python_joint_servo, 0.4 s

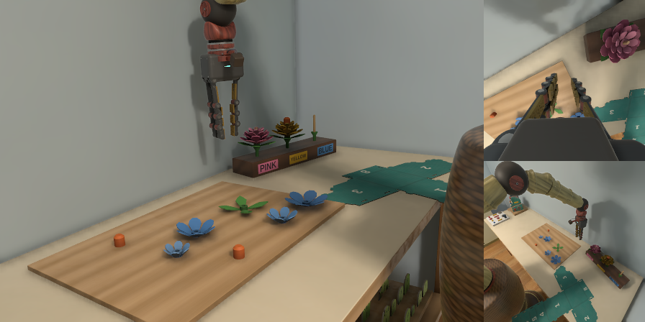R joints 2 39 23 65 -1 53 14, 750 -27 150, 0 -1 -100, -26 -96 1, 30. Torso joints 256. Base. Camera -35 701 350, 69 -68 -26, -71 -70 -5
arm.servo_j([0.036, 0.686, 0.399, 1.132, -0.010, 0.922, 0.238])
arm.gripper.move(0.030)
torso.move(0.256)
base.move(0.000, 0.000, 0.000)

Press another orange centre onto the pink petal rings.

arm.servo_j([-0.105, 0.642, 0.446, 1.203, 0.001, 0.848, 0.330])
